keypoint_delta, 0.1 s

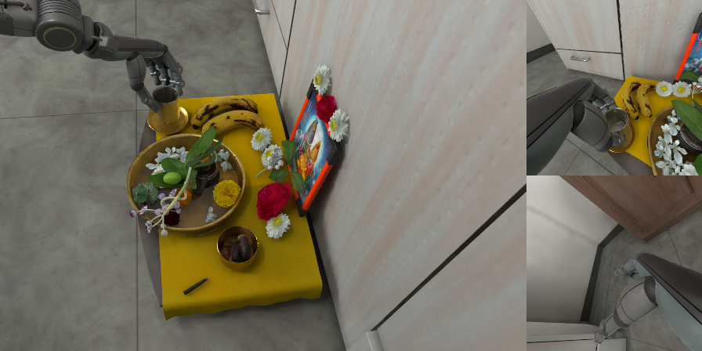R 30 468 -490, 95 12 30, 24 34 -91, 114, tips 18 -13 147, 25 124 148, 5 125 149, -15 125 145, -33 123 122. L -149 652 651, 34 91 -24, -58 0 -81, 44, tips 18 -25 148, 25 -87 149, 4 -86 149, -15 -82 145, -32 -84 130. Camera 803, 7 81 58, 100 -9 0

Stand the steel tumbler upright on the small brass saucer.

R500500500500500500500501500 L499506502509499511491499487t502481496i499512498m500506499l500500500
